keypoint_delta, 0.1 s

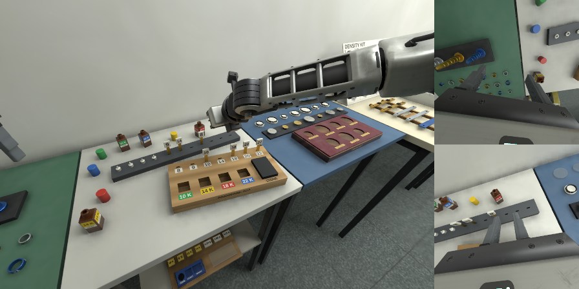R 8 296 471, -27 71 66, 92 -1 38, 27. L -452 237 260, 0 100 0, 100 0 4, 85. Base. Camera 1240, 0 63 78, 100 0 0

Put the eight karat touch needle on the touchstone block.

R463510520492500494490500499 L500500500 B500500500
